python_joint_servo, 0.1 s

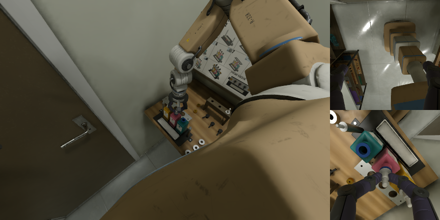R joints -66 146 25 119 -37 -5 117, 313 -335 1007, 1 -3 -100, 71 70 -1, 7, tips 0 -12 146, 0 11 147. L joints 143 20 -122 96 -84 57 -118, 331 230 1325, -18 0 -98, 0 -100 0, 126, tips 0 75 146, 0 -74 147. Torso joints 686. Base. Head -40 55. Camera 71 -47 1544, 44 -37 -82, -64 -77 0
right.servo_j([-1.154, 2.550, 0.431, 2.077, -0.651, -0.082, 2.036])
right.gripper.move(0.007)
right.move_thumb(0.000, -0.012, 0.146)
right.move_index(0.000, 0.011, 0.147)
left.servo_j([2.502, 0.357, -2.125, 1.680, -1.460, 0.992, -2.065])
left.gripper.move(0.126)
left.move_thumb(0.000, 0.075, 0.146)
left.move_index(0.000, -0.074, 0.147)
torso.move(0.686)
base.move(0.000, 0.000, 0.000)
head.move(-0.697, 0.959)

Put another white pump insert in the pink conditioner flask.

right.servo_j([-1.164, 2.552, 0.431, 2.069, -0.646, -0.085, 2.033])
right.gripper.move(0.000)
right.move_thumb(0.000, 0.003, 0.139)
right.move_index(0.000, -0.009, 0.137)
left.servo_j([2.493, 0.359, -2.122, 1.683, -1.454, 0.983, -2.058])
